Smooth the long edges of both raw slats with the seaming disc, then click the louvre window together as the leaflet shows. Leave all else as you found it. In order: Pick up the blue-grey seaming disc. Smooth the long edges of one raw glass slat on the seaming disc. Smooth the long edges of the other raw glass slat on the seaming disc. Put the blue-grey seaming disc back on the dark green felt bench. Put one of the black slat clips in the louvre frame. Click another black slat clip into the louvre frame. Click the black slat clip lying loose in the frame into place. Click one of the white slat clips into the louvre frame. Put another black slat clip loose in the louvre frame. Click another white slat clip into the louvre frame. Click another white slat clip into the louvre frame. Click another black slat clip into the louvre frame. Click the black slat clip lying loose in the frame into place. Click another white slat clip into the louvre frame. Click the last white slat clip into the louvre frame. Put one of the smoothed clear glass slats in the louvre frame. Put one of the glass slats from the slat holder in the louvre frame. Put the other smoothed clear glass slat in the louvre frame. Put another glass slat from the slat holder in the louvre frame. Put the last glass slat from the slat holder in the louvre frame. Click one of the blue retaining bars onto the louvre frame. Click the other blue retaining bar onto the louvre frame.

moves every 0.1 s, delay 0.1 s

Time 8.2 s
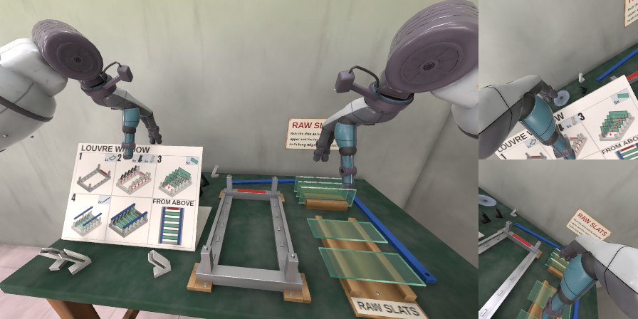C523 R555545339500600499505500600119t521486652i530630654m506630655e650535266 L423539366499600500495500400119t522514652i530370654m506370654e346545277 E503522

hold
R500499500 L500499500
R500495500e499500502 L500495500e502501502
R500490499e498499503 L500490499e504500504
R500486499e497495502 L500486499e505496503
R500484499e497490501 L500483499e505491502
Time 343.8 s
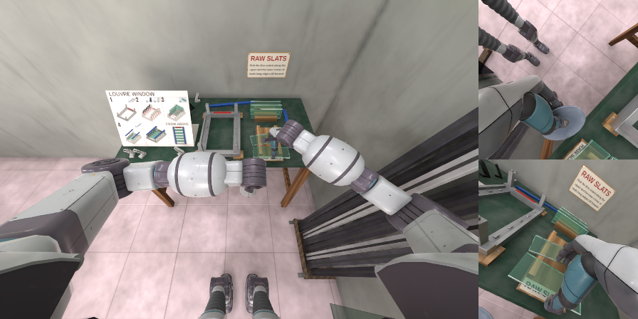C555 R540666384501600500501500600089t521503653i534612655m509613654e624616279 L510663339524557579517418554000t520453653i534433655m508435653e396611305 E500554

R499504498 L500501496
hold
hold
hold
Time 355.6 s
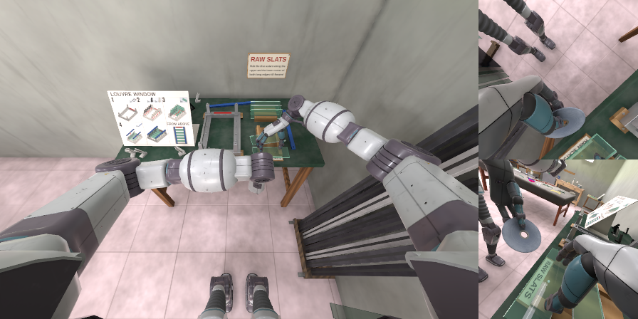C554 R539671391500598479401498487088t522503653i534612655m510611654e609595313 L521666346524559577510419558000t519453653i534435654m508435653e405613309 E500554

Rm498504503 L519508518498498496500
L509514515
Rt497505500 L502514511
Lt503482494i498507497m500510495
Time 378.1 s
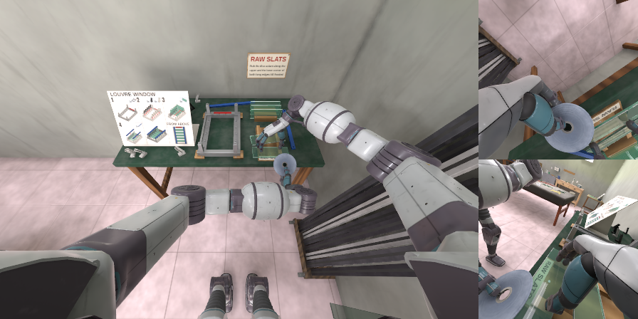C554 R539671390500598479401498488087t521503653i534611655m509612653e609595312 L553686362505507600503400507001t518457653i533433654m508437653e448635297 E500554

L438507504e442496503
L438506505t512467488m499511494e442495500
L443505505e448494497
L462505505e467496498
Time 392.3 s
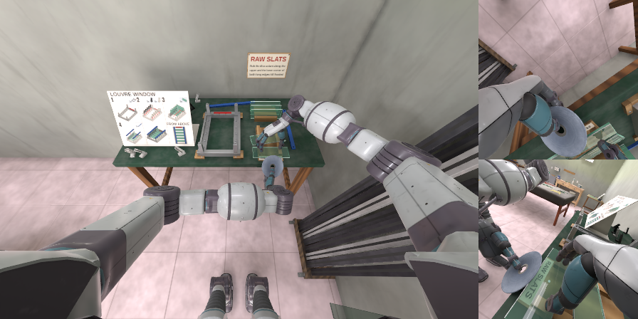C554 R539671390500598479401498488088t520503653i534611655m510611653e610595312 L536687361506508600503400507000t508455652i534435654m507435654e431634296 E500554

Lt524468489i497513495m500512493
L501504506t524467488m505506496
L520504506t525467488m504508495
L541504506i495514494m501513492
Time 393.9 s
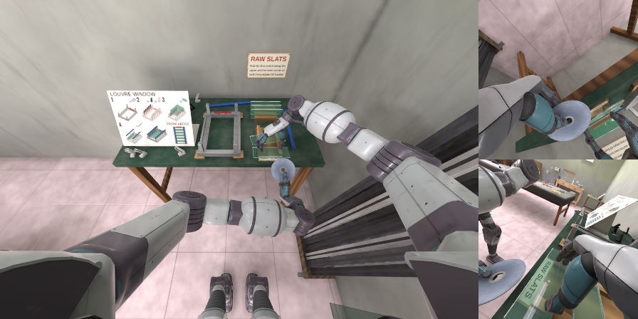C555 R539671390500598479401498487088t521502653i534611655m510611653e610595312 L556684348505478597502403478000t527455654i533435654m508439652e452639290 E500554

L496502477491502501500
L493499490485503503500t495470487
L491495499482504504500
L491495501481504503500
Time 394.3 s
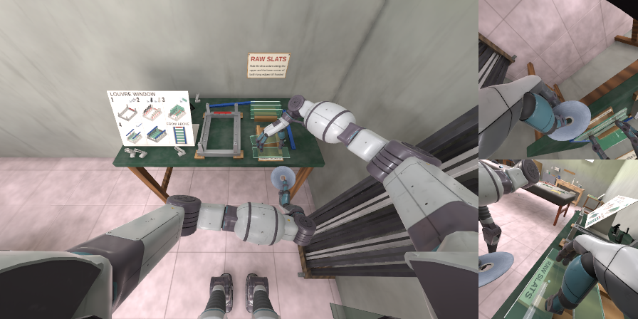C555 R539671390500598479401498487088t521502653i534611655m510611653e610595312 L553684340509495599504400495000t526454654i533435654m508439652e446640289 E500554

L490495503481504503500t494470487
L491496504481504503500
L491496506481505504500
L492496507481505504500
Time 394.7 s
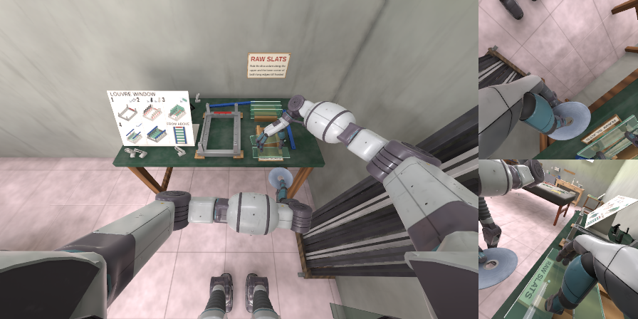C555 R539671390500598479401498487088t521502653i534611655m510611653e610595312 L550683340515522596509403521000t525454654i533435654m508438652e438637293 E500554

L491496509481504503500t493470487i498512495
L492497510481504503500
L491497512481505503500
L491497514481505504500
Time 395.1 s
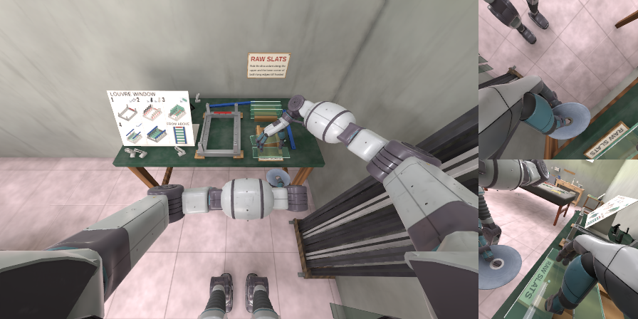C555 R539671390500598479401498487088t521502653i534611655m510611653e610595312 L546682342519544588514410542000t524454654i533435654m508437653e435634296 E500554

L491497515480504504500
L493498514481504503500t493471487
L496499510488503502500
hold
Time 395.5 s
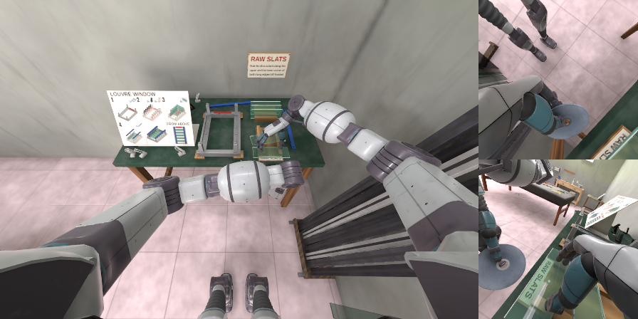C555 R539671390500598479401498487088t521502653i534611655m510611653e610595312 L543681346522566572521425563000t521453653i533435654m508437653e433629302 E500554

hold
L501501503
hold
hold
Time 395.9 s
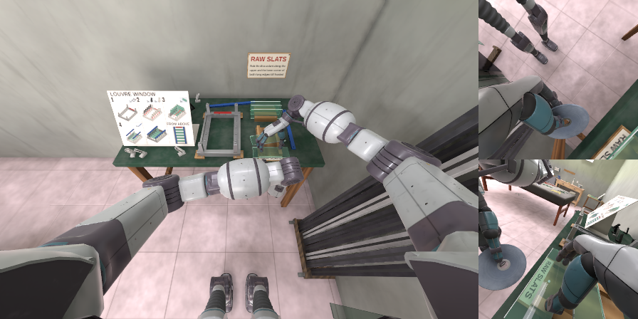C555 R539671390500598479401498487088t521502653i534611655m510611653e610595312 L543682346522567571521425563000t520453653i533435654m508436653e433629303 E500554

R503510497 L494489499499493500500
R503502496 L488477497498486500500
R502500491e509499493 L485471500498483500500
R501501486 L485472504498482501500
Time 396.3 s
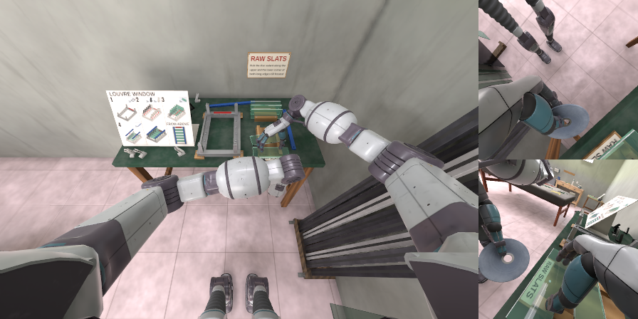C555 R539670387500597478401497488087t521504653i534611655m509611654e612595309 L538674344512568572511427567000t520453653i533435654m508436653e432629301 E500554

R501506488t501500500i500501500 L484474508498482501500e500487511
R500513493m500501500 L485477512498483501500e497476522
R500518498 L488487519499488501500e495472525
R500522499 L493499523498493501500e498481517
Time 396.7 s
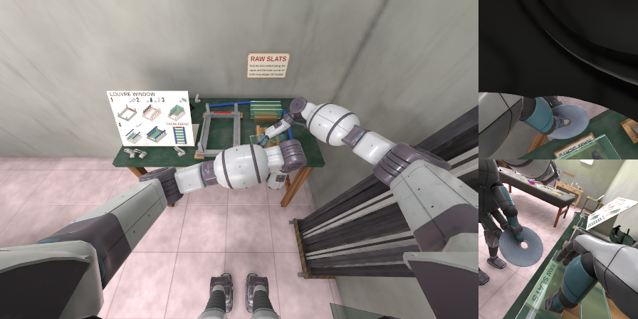C555 R539671386499598478401497488088t523504653i534611655m509612654e613595309 L532664350495569572497427569000t520453653i533435654m508436653e431621309 E500554

R501522498t498501500 L497508524
L500511522500499501500
Rt496503500m498501502 L501509516508500501500
Rm498501502 L501506509515502502500
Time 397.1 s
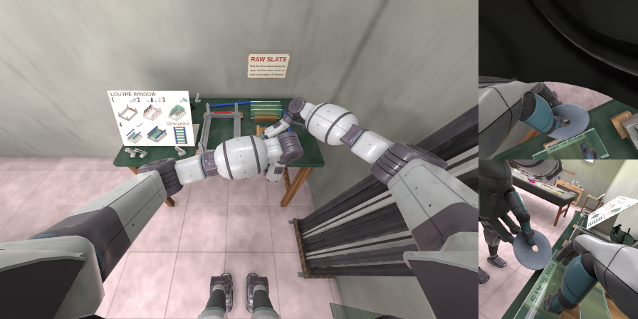C554 R539671387500598479401498488089t524502653i534611655m510611653e613595310 L531667358492569572496427569000t520453653i533435654m508436653e432619312 E500554

Rt495503501 L500504503518503503500
Rt495504501m498501503 L500503503519503504500t495472487i498511495m499511494
Rm498501503 L501503503520502504500
Rt495505500m498502503 L501503504520502504500
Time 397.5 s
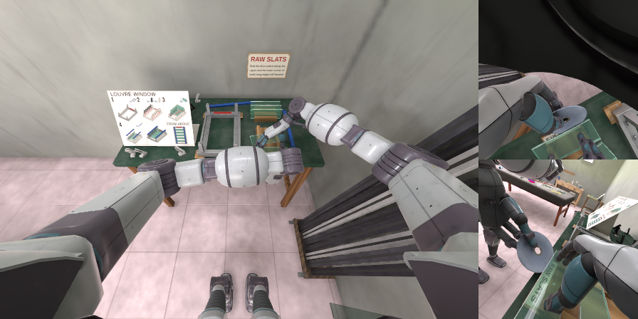C554 R539671387500598479401497488089t523502653i534611655m510611654e613595310 L531667359492549587501413549000t519455653i533435654m508436653e431619312 E500554

Rt494505500 L501503505520502504500
L498503506519503503500t497469487i498509497e498506495
Rm498502502 L483502506513502502500e484506492
Rt493505500 L467501505
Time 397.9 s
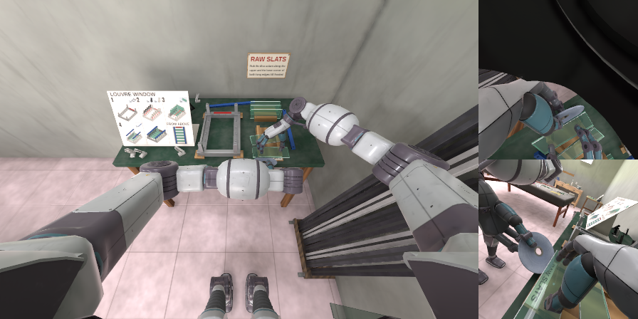C554 R539671386499598479401496488088t523503653i534611655m508612655e613595310 L530667359493526596506404526002t516455653i534433654m508432655e431620311 E500554

L457499506
L461500506
Rt492504500m500501502 L495500506t500472489i497513495m500517492
L534500505
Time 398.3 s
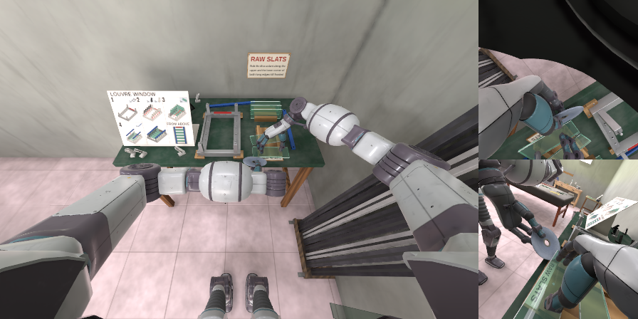C554 R540671387499598479401496489088t523503653i534611655m508611655e614596309 L517667360494524597506403525002t516454653i535433655m508430655e418619308 E500554

R502523497t492505500m501502502 L559500504m499519491
Rt491507500 L565499504t503473489m498521488
Rm501503501 L563499504
Rt491506499 L553499504
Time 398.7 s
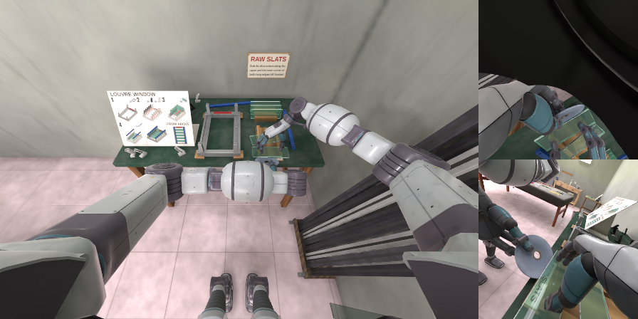C555 R539671387499598479401496490088t523504654i534611655m508612655e613595309 L539668360492524597507403525002t517454653i536432655m512430656e440622310 E500554

Rm501502501 L515499504t502472489m495522488
Rt490506499 L472499504
L443499505t503472489i496512495m495523487
L436499506503501501500
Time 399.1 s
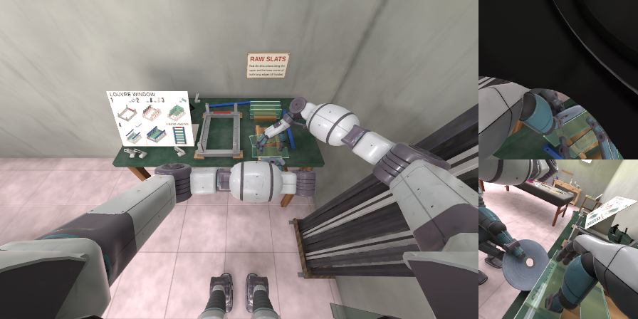C555 R539671387499598479401497490087t522505653i534611655m509614654e613595309 L535667359493524597506403525002t517454653i535432655m511430656e435622310 E500554

Rm501500502 L437500506
Rt490506500m500500502 L447501505i497511496m500519490
L487501504
L530501504
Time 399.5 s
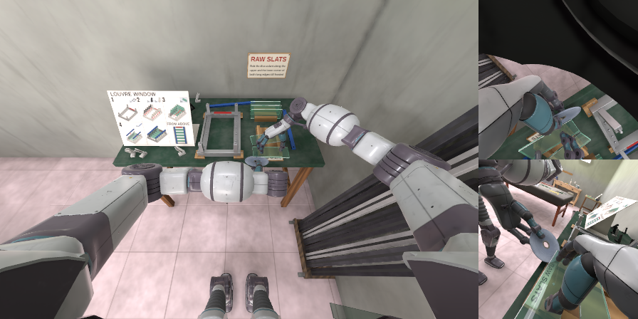C554 R540671387499598479401497490088t522503653i534611655m509611654e614596309 L517667360494523597507403524001t514453652i534434654m505431655e418619308 E500554

L558501505t507473490m502518491
Rt491509500m501503502 L566501506t510469487i496514494
L564500504i495516493m502514493
L554500504
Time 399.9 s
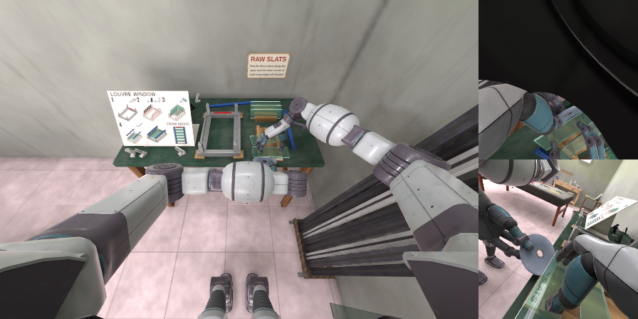C555 R539671386499598479401497490088t521504653i534611655m509612654e613596309 L537667360492523597507403523000t517453653i535432655m507434654e434622310 E500554

Rt491507500 L513500503
Rm500501502 L471500503
L443501504
L436501505t504470487m500512494
